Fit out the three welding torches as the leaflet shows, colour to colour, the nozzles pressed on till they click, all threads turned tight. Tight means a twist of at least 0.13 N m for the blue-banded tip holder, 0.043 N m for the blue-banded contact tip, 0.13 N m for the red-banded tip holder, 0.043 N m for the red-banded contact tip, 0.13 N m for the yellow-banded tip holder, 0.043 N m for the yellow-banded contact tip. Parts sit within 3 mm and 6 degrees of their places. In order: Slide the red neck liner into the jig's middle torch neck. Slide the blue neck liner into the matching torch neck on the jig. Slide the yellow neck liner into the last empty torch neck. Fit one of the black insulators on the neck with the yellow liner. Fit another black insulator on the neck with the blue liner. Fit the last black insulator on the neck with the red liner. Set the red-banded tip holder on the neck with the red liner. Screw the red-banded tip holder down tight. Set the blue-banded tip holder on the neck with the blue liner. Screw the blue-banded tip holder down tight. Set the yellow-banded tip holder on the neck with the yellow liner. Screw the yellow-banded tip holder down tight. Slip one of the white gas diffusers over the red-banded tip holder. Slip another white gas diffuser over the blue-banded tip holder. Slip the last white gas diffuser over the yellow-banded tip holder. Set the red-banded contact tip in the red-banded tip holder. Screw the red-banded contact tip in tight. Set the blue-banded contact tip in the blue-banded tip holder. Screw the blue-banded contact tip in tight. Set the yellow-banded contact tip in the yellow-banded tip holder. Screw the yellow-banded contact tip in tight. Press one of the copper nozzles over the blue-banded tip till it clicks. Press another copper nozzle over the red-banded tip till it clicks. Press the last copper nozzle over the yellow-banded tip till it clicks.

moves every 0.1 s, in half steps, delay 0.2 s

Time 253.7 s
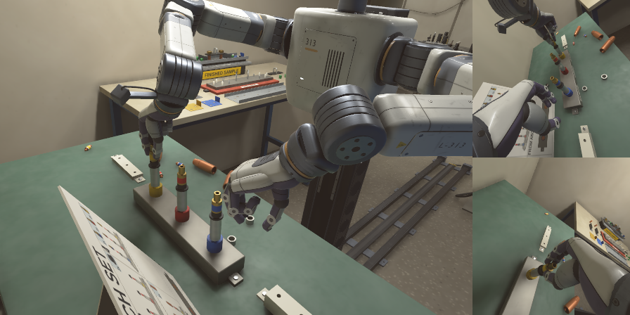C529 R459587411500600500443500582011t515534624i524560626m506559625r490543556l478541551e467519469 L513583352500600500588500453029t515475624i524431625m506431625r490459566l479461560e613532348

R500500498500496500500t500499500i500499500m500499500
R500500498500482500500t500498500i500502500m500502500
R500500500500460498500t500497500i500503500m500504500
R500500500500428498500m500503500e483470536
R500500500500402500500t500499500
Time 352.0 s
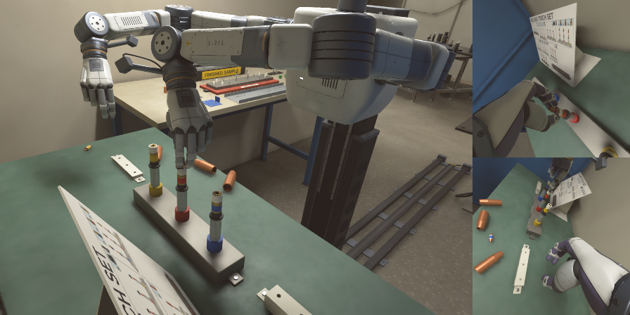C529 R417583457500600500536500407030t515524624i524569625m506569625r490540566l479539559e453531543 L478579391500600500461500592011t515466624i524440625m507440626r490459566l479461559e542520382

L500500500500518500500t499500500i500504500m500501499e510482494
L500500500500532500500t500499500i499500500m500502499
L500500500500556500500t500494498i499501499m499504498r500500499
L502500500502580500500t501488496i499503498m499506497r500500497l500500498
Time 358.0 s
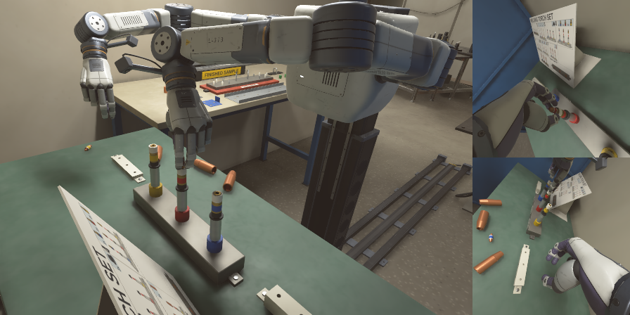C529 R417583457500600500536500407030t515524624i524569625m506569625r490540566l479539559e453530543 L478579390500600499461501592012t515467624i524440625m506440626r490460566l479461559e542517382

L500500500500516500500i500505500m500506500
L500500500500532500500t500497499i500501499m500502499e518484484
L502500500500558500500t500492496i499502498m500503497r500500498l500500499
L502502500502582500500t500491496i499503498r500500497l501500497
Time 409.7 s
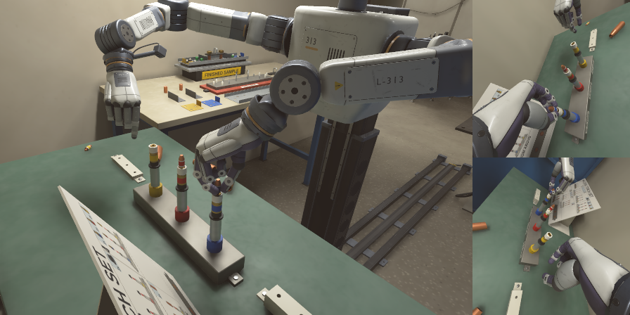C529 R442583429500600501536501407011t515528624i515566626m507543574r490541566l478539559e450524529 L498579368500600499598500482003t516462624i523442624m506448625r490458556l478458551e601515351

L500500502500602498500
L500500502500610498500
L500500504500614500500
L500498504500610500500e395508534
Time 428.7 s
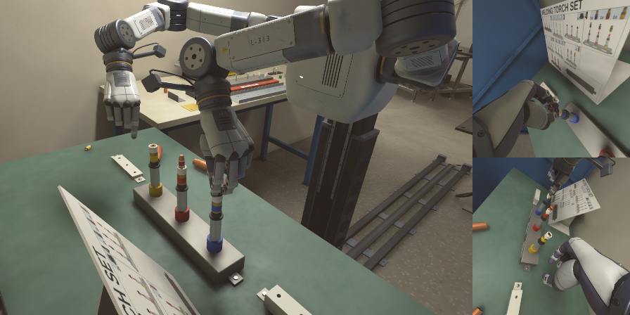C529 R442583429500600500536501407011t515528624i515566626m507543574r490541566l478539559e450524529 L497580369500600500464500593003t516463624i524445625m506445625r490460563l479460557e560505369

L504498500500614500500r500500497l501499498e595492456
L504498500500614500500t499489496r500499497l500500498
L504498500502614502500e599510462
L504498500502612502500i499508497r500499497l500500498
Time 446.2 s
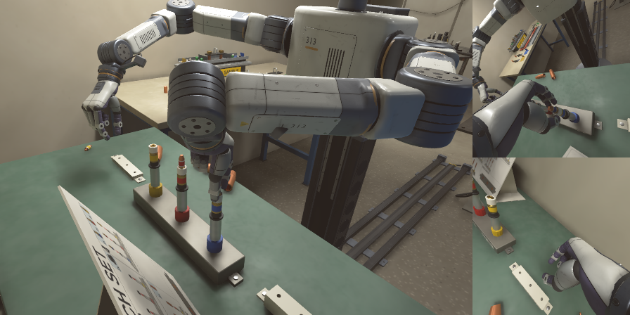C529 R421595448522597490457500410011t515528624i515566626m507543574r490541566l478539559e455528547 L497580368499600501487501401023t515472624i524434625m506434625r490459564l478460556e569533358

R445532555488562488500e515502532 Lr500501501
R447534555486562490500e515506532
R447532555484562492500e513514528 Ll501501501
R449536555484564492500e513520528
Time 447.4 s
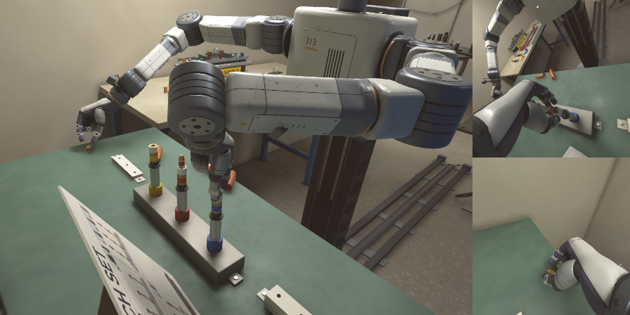C529 R390615478493582443401499512011t515528624i515566626m507543574r490541566l478539559e462539562 L497580368499600501487501401023t515472624i524434625m506434625r490460566l479461560e569534358

hold
hold
hold
hold
R500506500
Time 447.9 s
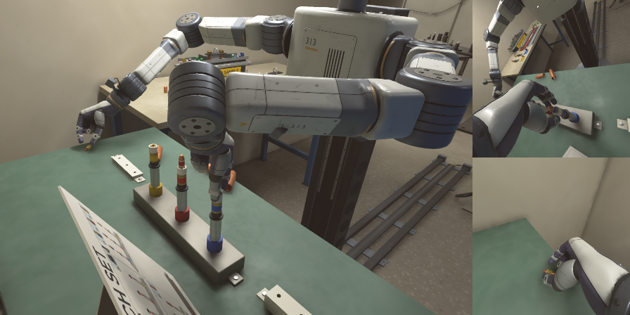C529 R389617478491581442401500515011t515528624i515566626m507543574r490541566l478539559e462540562 L497580368499600501487501401023t515472624i524434625m506434625r490460566l479461560e569534358

R500512500502500500500
R500518502
R500522502
R500520500
R500514498
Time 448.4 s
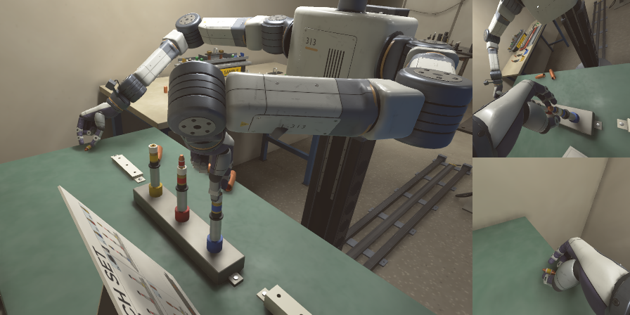C529 R389619479491582443401500515011t515528624i515566626m507543574r490541566l478539559e461541561 L497580368499600501487501401023t515472624i524434625m506434625r490460566l479461560e569534358

R498506500
hold
hold
Rt499500500
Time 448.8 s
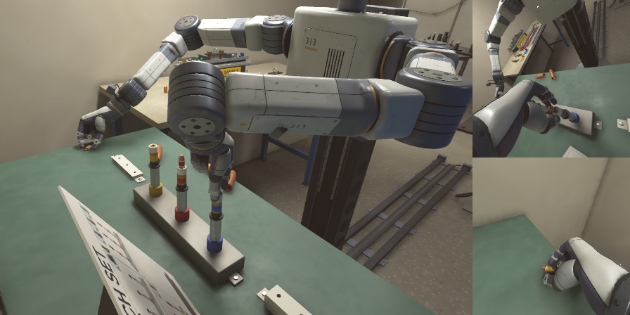C529 R389622479491581443401500515011t516528624i515566626m507543574r490541566l478539559e461542560 L497580368499600501487501401023t515472624i524434625m506434625r490460566l479461560e569534358

Ri500499499
hold
Rt499505500i500494500
Ri500497500
R500502500i500496500
Rt499504500i500495500
Rt499504500
Rt499504500i500495500
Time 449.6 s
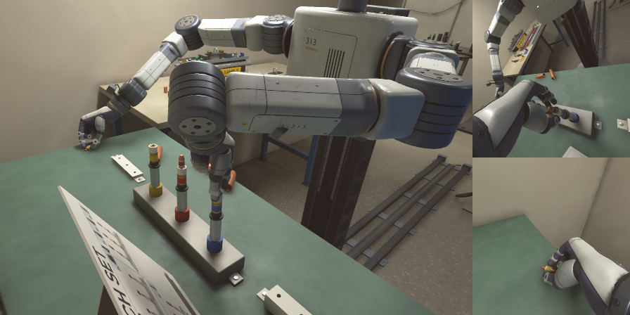C529 R389622479491581443401500515005t516532624i515561625m507543574r490541566l478539559e461542560 L497580368499600501487501401023t515472624i524434625m506434625r490460566l479461560e569534358

Rt499505500i501494500
Rt499503499i500497499
Rt499507497i501493497m500500499r500500498l501500499
Rt500511495i502489495m500500497r500500497l501500497
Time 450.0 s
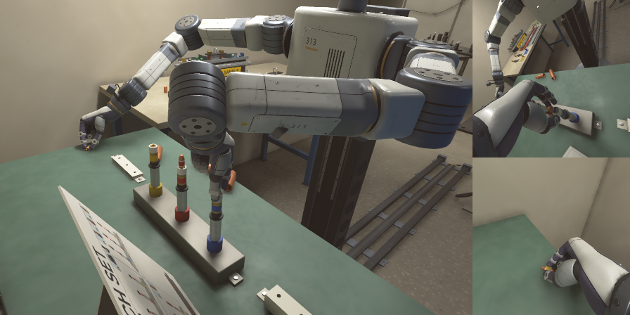C529 R389622479491581443401500515001t516534625i516557626m507543574r490541566l478539559e461542560 L497580368499600501487501401023t515472624i524434625m506434625r490460566l479461560e569534358

Rt500512496
Rt500510497i501491497m500500497r500500497l501500497
Rt500506499i501495499m500500497r500500497l501500498
Rt500505499i501496499m500500497l500500498
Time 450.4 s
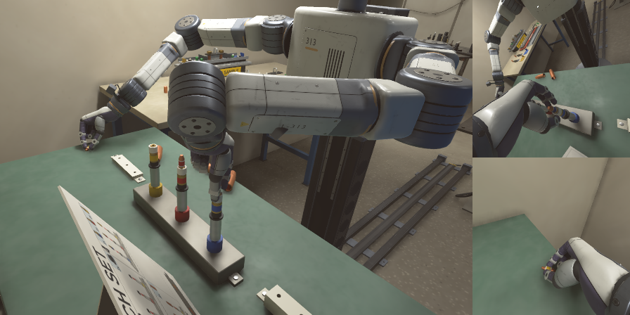C529 R389622479491582443401500515000t516535624i516556625m507543571r490541563l479539557e461542560 L497580368499600501487501401023t515472624i524434625m506434625r490460566l479461560e569534358

Rm500500497r500500497l500501498
R500498498t500507498i501494498m500500497r500501498
R502492498502498500500t499506498i500495498r500501498
R508482490506494498500t499505498m500501498l500501499
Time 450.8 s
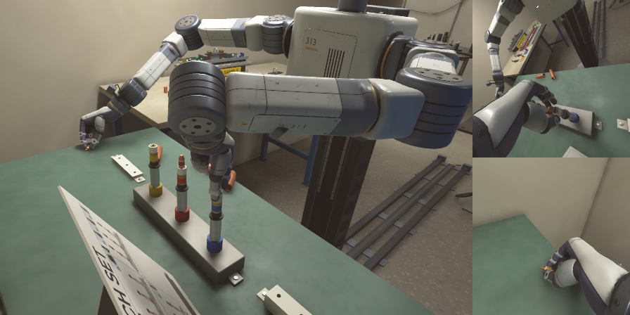C529 R389622479491582443401500515000t516535624i516556626m507544568r490540560l479540554e461542560 L497580368499600501487501401023t515472624i524434625m506434625r490460566l479461560e569534358

R516470480512488498500t500505499
R531460463520478500500t501505499m500500501
R547456449530468499500l500500501
R561452435538460501500i501496499
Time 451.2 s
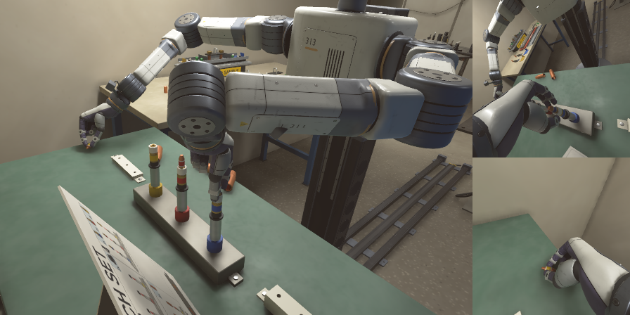C529 R392618476495585447400500509001t515535624i516556625m507545566r490541559l479541553e461540560 L497580368499600501487501401023t515472624i524434625m506434625r490460566l479461560e569534358

R567452427544456503500t501506498i501495498
R569454425546456507500t501508498i501493498m500500499r499501500l500500499e475468450
R571454425544456509500i501492497m500501498r499501499e475464440 Le500496498
R573454427542456513500t501509497i501491497m500500497r500501498l500501498e475466432
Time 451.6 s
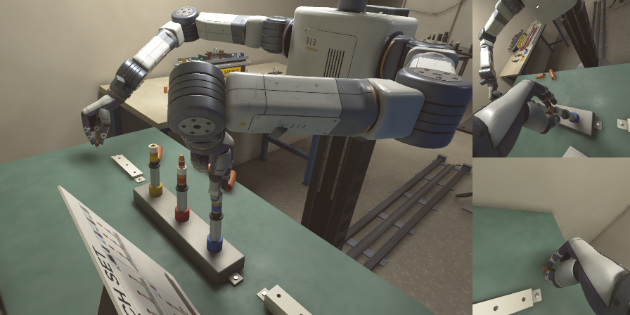C529 R404609464505596472402499482000t516535624i516556625m507544567r490541559l478541554e458535556 L497580368499600501487501401023t515472624i524434625m506434625r490460566l479461560e569534358

R573458429540454517500t502510496i502490496m500500497r500501498e479464430
R573456427538454521500t502511496i502490496m500500498r500501498
R573458429538456523500i502489496l500500499
R575456427537456525500m500501499
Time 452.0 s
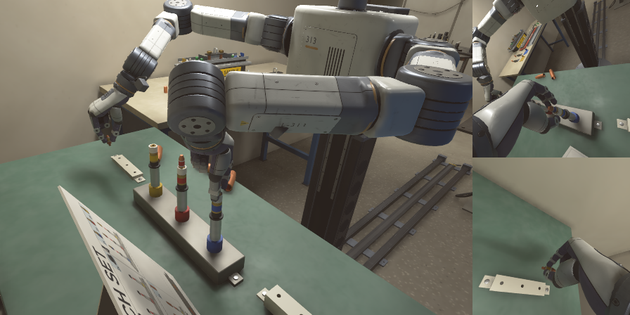C529 R419600450498600502413499452000t516536624i516556625m507544564r490543557l478542552e453528543 L497581368499600501487501401023t515472624i524434625m506434625r490460566l479461560e569533358

R577458426535456527500e494458404
R577460428531456531500t501509497i501491497e500458404
R577460430529456533500t501506499i500495499e506458406
R579460432527456535500t501505499i500496499m500499501r500500501l501500501e512462406
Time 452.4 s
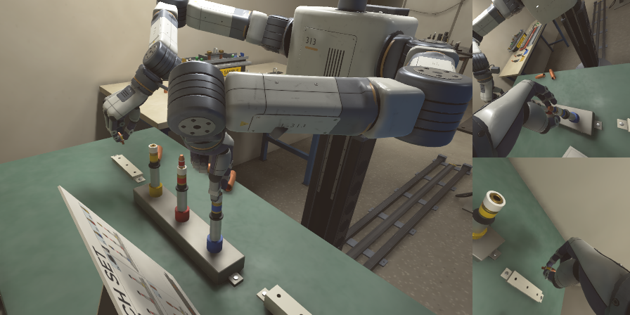C529 R433591437475594523432500427000t516536624i516556625m507545563r490543556l478542551e450520525 L497581368499600501487501401023t515472624i524434625m506434625r490460566l479461560e569533358

R579460434523456538500m500499502r500499502l501499502e518462408
R577462436519456540500m500499503e524464411
R575464438517456540500r500499502e528466415
R565472445513462536500e529474425
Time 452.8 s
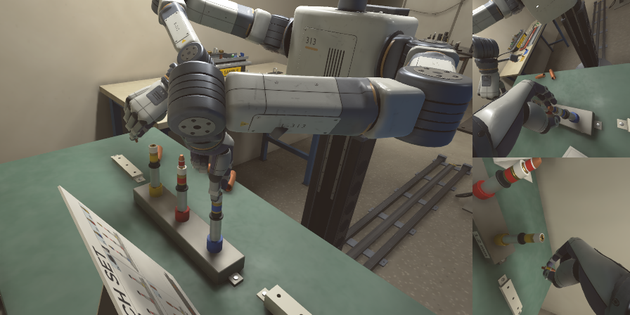C529 R447582423445579526458500409000t516536624i516557626m507544564r490542557l478541552e453512506 L497580368499600501487501401023t515472624i524434625m506434625r490460566l479461560e569533358

R553482457507470530500e525482441
R535492471502478520500
R520500484502488512500
R506504492502494506500
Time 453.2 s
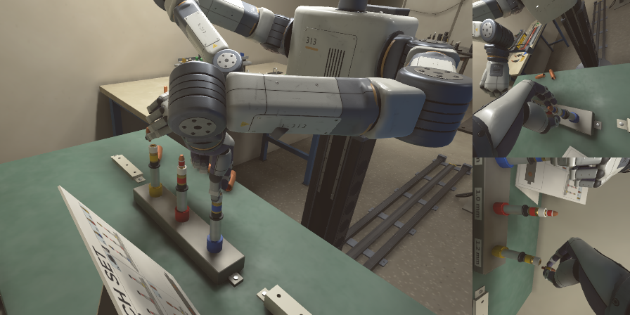C529 R459577412422561515481500402000t516536624i516557626m507544566r490542559l479541553e458507490 L497581368499600501487501401023t515472624i524434625m506434625r490460566l479461560e569533358

R502504498500498502500
hold
hold
hold
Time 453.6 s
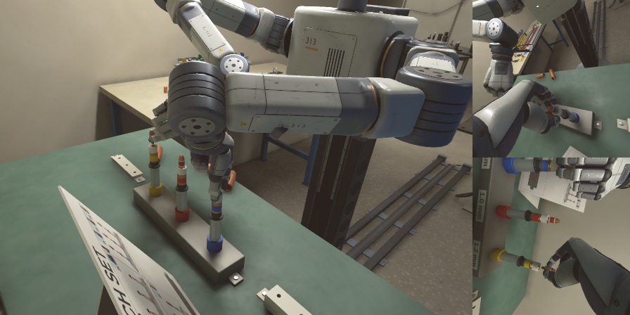C529 R461577411419558512485500401000t516536624i516557626m507544566r490542559l479541553e460507487 L497580368499600501487501401023t515472624i524434625m506434625r490460566l479461560e569533358

hold
R500500500500500502500
R502502500498500504500
R502504500498500504500
R502508502
R500510502500500502500
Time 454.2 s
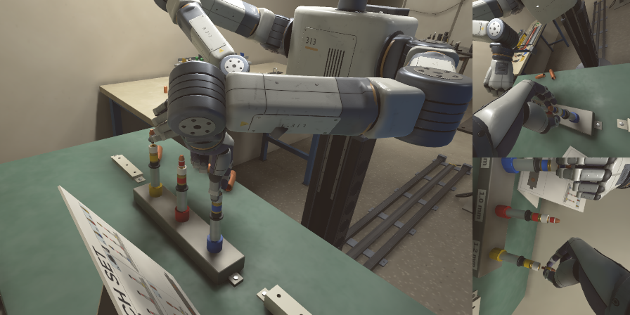C529 R461577411419557512485499401000t516536624i516557626m507544566r490542559l479541553e460507487 L497580368499600501487501401023t515472624i524434625m506434625r490460566l479461560e569533358

R500512500
R500510500
R500506500
R500502500
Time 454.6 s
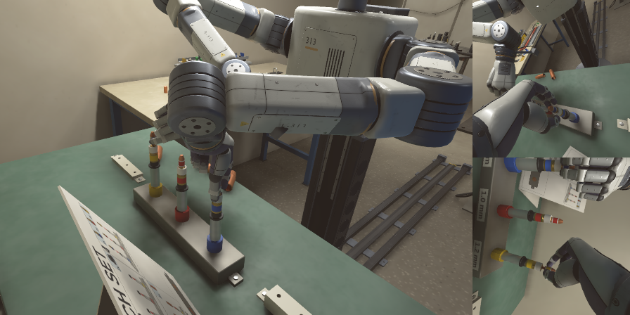C529 R461579411418556511485499401000t516536624i516557626m507544566r490542559l479541553e460508486 L497580368499600501487501401023t515472624i524434625m506434625r490460566l479461560e569533358

R500502500
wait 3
Rt500503499i501497499m500500502l500500501
Rt500492502i500511502m499498512r500500501
Rt499474503i502526503m498506536r500500502l500500501
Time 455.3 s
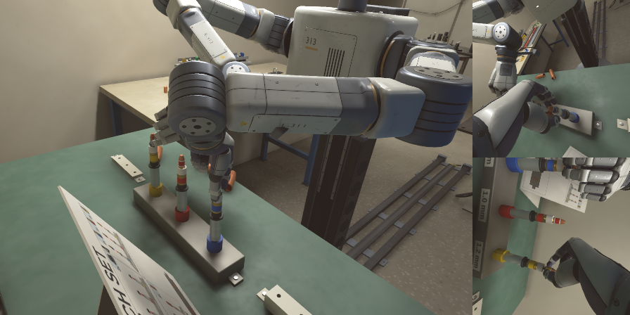C529 R461580411418556511485499401000t516536624i516557626m507544566r490542559l479541553e460509485 L497580368499600501487501401023t515472624i524434625m506434625r490460566l479461560e569533358

Rt499466502i504542500m498539554r500500503l501499503
Rt500463498i505531499m500560546r500500504l501498503
Rt500474496i506521497m501555523r500501503l500499502
Rt500484496i504511497r500500502l500500502
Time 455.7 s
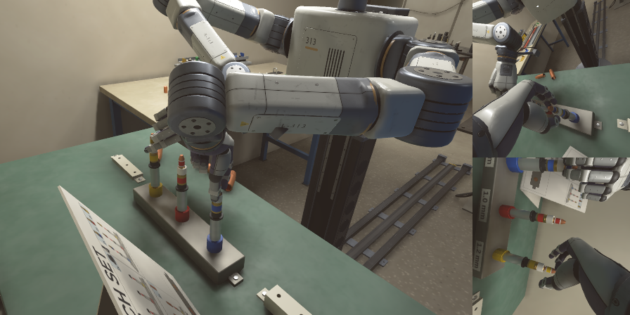C529 R461580411418556511485499401052t515509627i518589628m504561614r490542561l479540556e460509485 L497581368499600501487501401023t515472624i524434625m506434625r490460566l479461560e569533358

Rm501511499r500500502l500500502
hold
R500496500t500513501i501490500m500489500r500499502l500500502
R500492500t500517501m500488500
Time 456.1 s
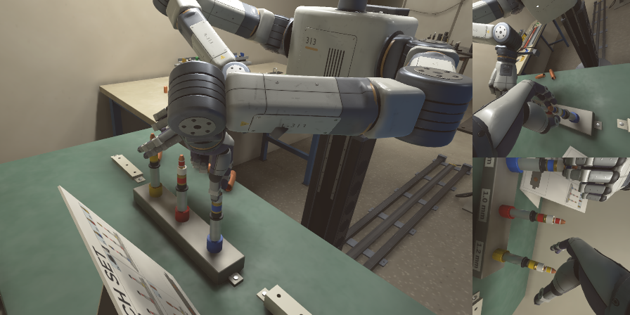C529 R461580411418556511485499401096t515488623i523603625m506605625r490542565l479539558e460509485 L497580368499600501487501401023t515472624i524434625m506434625r490460566l479461560e569533358

R500482500t500515501i500490500m500488500r500499501
R500474500500496498500t500512500i500491499m500488500
R498470502500490494500t500514500i500489500m500488500
R498472504500480488500t500513500i500489500m500488500e487476556
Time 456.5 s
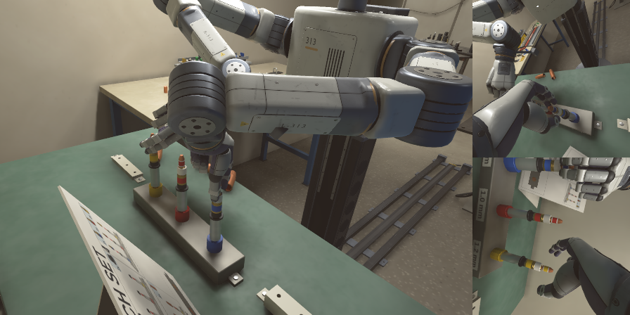C529 R461577411418556511486499401073t515504624i524592626m506593625r490541566l478539560e460508486 L497580368499600501487501401023t515472624i524434625m506434625r490460566l479461560e569533358

R496476504500470482500t500511500i500488500m500488500e484478576
R494484506502460476500t500509500i500488500m500488500e478488598
R494492508503452470500t500509500i500488500m500488500e482494606
R492494506505450470500t500508500i500495500m500494500
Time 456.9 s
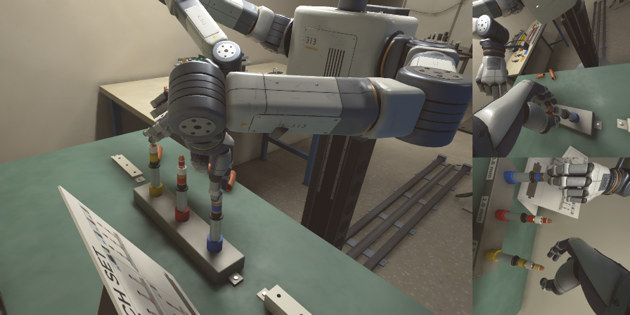C529 R461572411423563498502499400044t515519624i524577626m506577626r490541566l478539560e458504496 L497581368499600501487501401023t515472624i524434625m506434625r490460566l479461560e569533358

R492494504507452472500t500503500i500494500m500494500
R494494504509454474500t500503500e505480556
R494494502510458476500t500502499i500497499m500497499r500500499l501500499e509478534
R494496500508464480500t500500499i500499500m500499500r500499500l501500500
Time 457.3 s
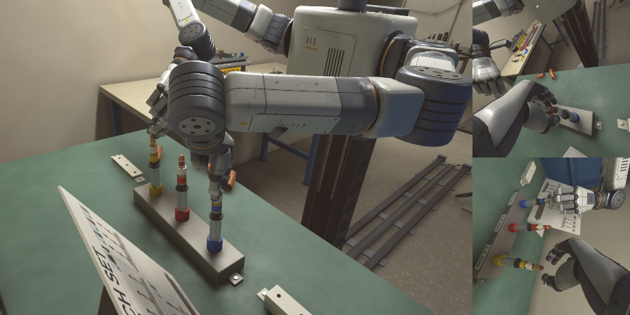C529 R460572411441578479535501406026t515526625i524568626m506567626r490541566l478539560e455502515 L497580368499600501487501401023t515472624i524434625m506434625r490460566l479461560e569533358

R492496498508470484500t500501500e504492508
R494496498508474486500e488530510
R496498500512470484500
R492496502518460482500r500501500
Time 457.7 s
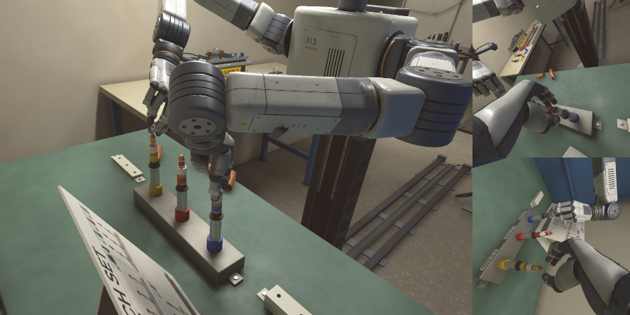C529 R459571411457586471556500417023t515527624i524566626m506565626r490540566l479539560e457497519 L497581368499600501487501401023t515472624i524434625m506434625r490460566l479461560e569533358

R492496502522452480500
R494496498522448480500
R498496496524448482500
R498496494526448485500
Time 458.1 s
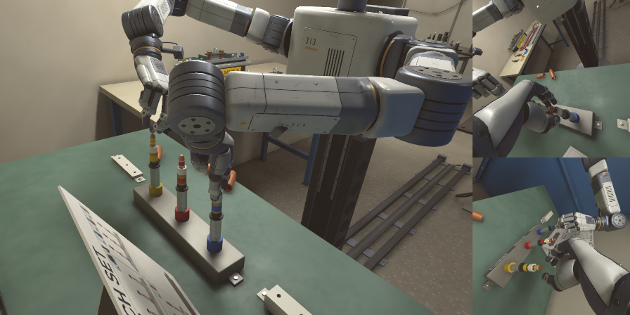C529 R459570412477594473577500436022t515528624i524566626m506565626r490540566l479539560e452511519 L497580368499600501487501401023t515472624i524434625m506434625r490460566l479461560e569533358

R496496496528448487500
R496498496530450491500e518504400
R496500496526456493500
R498504496524462498500
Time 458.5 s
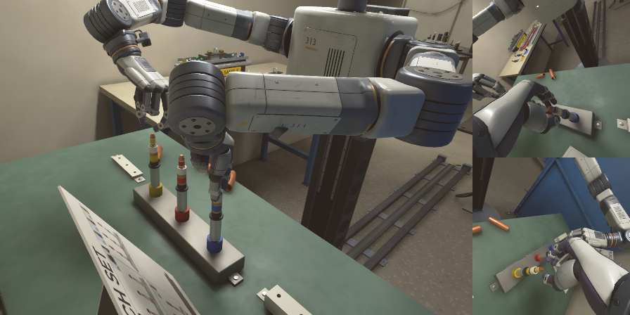C529 R458570411496599485595499468022t515528624i524566626m506565626r490540566l479539560e452518504 L497580368499600501487501401023t515472624i524434625m506434625r490460566l479461560e569533358

R500508498518474500500
R500510498512484500500
R498508500
R498504502502498502500
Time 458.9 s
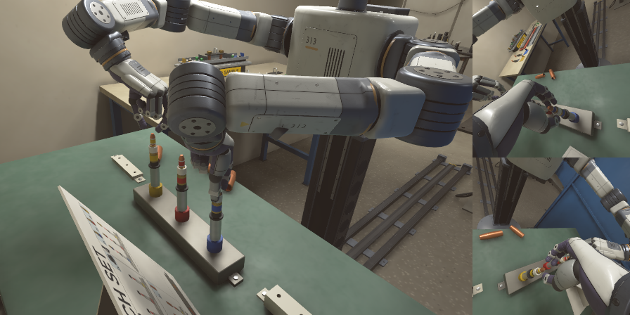C529 R458570411500600498600500491022t515528624i524566626m506565626r490540566l479539560e456519488 L497581368499600501487501401023t515472624i524434625m506434625r490460566l479461560e569533358

hold
hold
hold
hold
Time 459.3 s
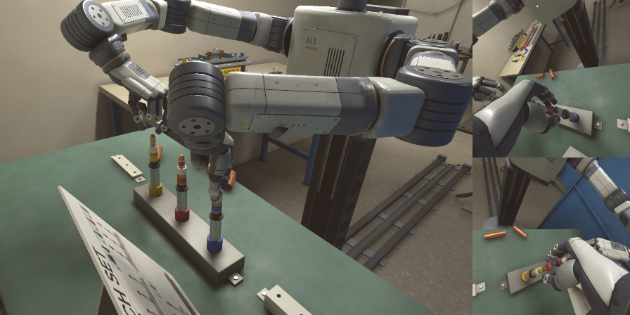C529 R458571411500600500600500493022t515528624i524566626m506565626r490540566l479539560e457520486 L497580368499600501487501401023t515472624i524434625m506434625r490460566l479461560e569533358

R500504498t500502499i500498499m500498499
R500510500t500506499i499496499m500496499r500500498l500500499
R500518500t500502500i500499500m500499500r500500499
R500524500500500498500t500504499i500498500m500498499r500500499
R500528500t500497500i500502500m500501500r500500501l500500501e500508496
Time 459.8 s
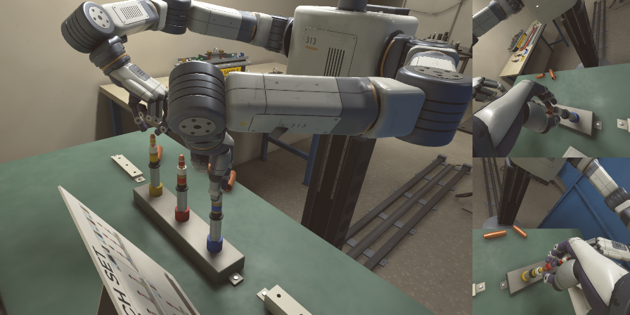C529 R458572411499600500600501493017t515531624i523563625m506563625r490540565l479539559e457520486 L497580368499600501487501401023t515472624i524434625m506434625r490460566l479461560e569533358

R500528500t500502500i500499500m500498500r499500500l500499500
R500520500t500506499i500497499m500497499r500500498l500500498
R500514500t501510498i499495499m500495499r500500497
Rt500497501i500501501m500501501r500500501l500500501
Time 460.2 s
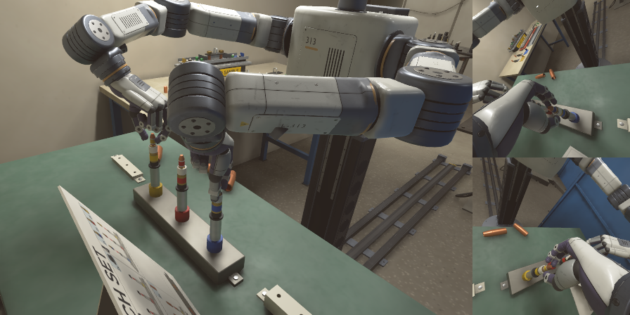C529 R458578411500600500600500493016t515532624i523563625m506562625r490540566l479539559e457522485 L497581368499600501487501401023t515472624i524434625m506434625r490460566l479461560e569533358

Ri500502501l500500502
Rt499492502
Rt499497501
Rt500505500i500495500m500495500
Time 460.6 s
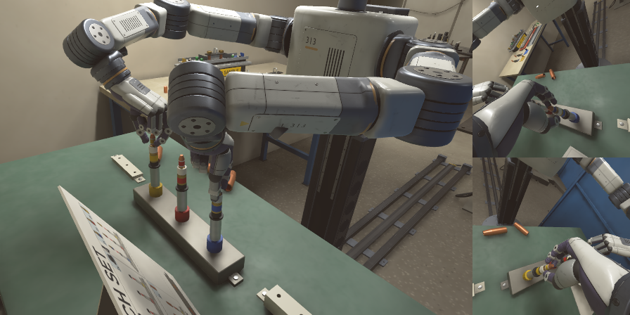C529 R458579411500600500600500493015t515532624i523563625m506562625r490540566l478539559e457523485 L497580368499600501487501401023t515472624i524434625m506434625r490460566l479461560e569533358

Rt500507500
Rt500507500i500495500m500494500
R500500500500502500500t500506500i500495500m500494500
R500500500500506500500t500502500i500499500m500494500
R500500500500518500500t500503499i500498499m500499499
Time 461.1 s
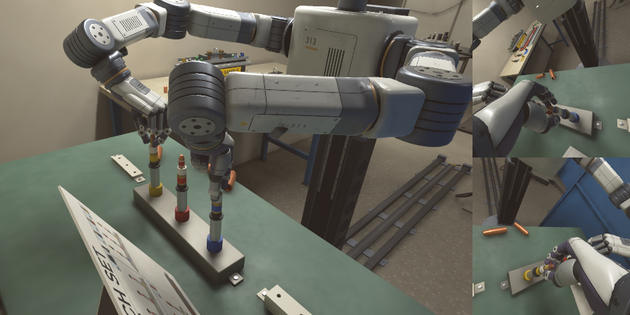C529 R458579411500600500600500493007t515536625i523558626m506557626r490540566l478539560e457523485 L497580368499600501487501401023t515472624i524434625m506434625r490460566l479461560e569533358

R500500500500532500500t501508497i499497498m500498498r500500499l501500499
R498502502500558500500t501512496i499495498m500497497r500500497l501500497e481486560
R500500502500580500500
R502500502500602500500r500500497
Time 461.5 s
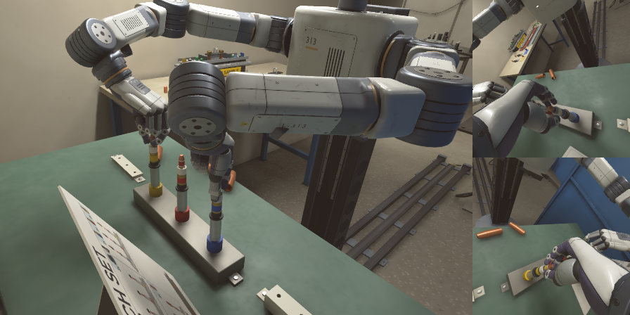C529 R458579411500600500598500481005t515536625i524557625m506555626r490540566l479539559e455523489 L497581368499600501487501401023t515472624i524434625m506434625r490460566l479461560e569533358

R502500502498610500500t502511496i499494498m500496498r500500497l501500498e490454594
R502500502498606500500t502512496i499493498l501500498
R504500500498598500500t503513496m499495498r500500497l500500498e515420546
R504500498498584500500r500500497l500500498
